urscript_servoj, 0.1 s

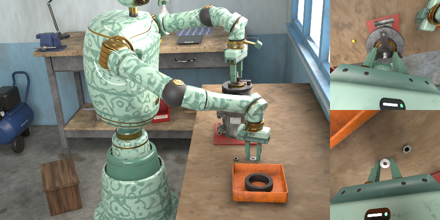R joints 80 31 -87 58 107 -90 -26, 601 -274 12, -1 1 -100, -98 17 1, 28. L joints 111 -7 -94 59 138 -111 85, 520 -81 257, 1 0 -100, -30 -95 0, 44. Torso joints 293. Base. Camera 680 -1615 797, -27 88 -40, 96 26 -7
servoj([1.3897, 0.5401, -1.5169, 1.0040, 1.8605, -1.5711, -0.4554]) # right
rq_move(191) # right
servoj([1.9313, -0.1303, -1.6328, 1.0309, 2.4135, -1.9416, 1.4828]) # left
rq_move(152) # left
set_torso([0.293])
set_base([0.000, 0.000, 0.0000])

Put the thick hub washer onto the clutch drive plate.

servoj([1.3922, 0.5405, -1.5163, 1.0048, 1.8627, -1.5750, -0.4537]) # right
rq_move(215) # right
servoj([1.9384, -0.1302, -1.6307, 1.0324, 2.4220, -1.9484, 1.4870]) # left
set_base([0.000, 0.000, -0.0001])
